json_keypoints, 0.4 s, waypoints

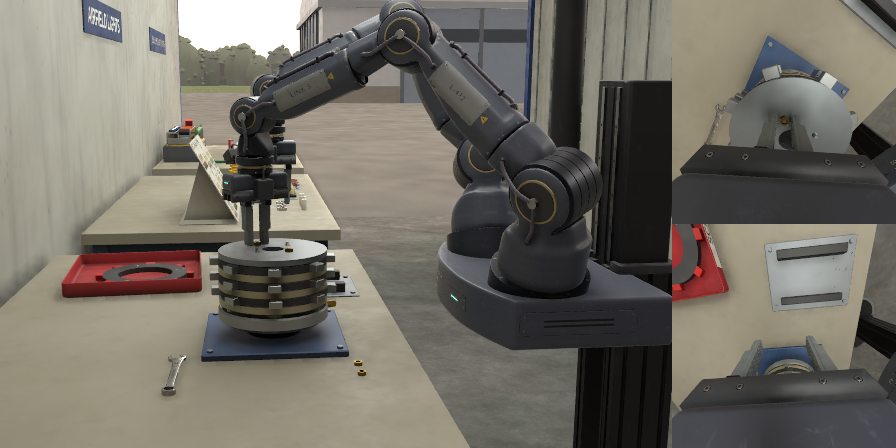R 490 -298 1041, 0 0 -100, -100 0 0, 62. L 518 -76 1000, -1 0 -100, -91 -42 1, 19. Base. Camera 516 1374 1289, -10 -98 -18, -100 10 0
{"right": {"points": [490.0, -298.8, 1161.0, 531.3, -298.1, 1041.0, 449.1, -298.5, 1040.9]}, "left": {"points": [518.8, -75.9, 1120.2, 500.2, -84.6, 1000.3, 535.9, -67.9, 1000.0]}, "base": [0.0, 0.0, 0.000]}

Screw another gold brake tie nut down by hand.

{"right": {"points": [489.6, -298.3, 1161.9, 531.0, -297.7, 1042.0, 448.9, -298.7, 1041.8]}, "left": {"points": [518.7, -75.3, 1120.5, 506.4, -82.8, 1000.6, 530.2, -68.6, 1000.5]}, "base": [-0.1, 0.4, 0.000]}
